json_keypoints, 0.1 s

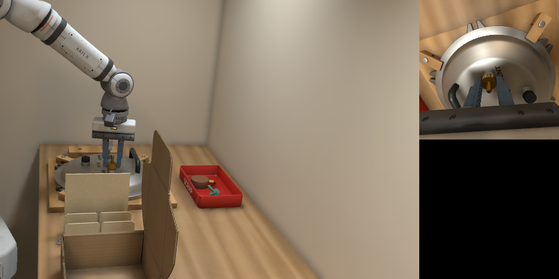R 443 -6 92, -1 -1 -100, -88 48 0, 24. Camera -118 -1182 615, 57 76 -31, 82 -57 11
{"arm": {"points": [444.0, -5.1, 212.0, 462.8, -16.5, 91.9, 423.9, 4.8, 92.0]}}

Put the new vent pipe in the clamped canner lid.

{"arm": {"points": [442.7, -5.6, 210.8, 447.6, -15.7, 90.8, 435.6, 1.8, 90.7]}}
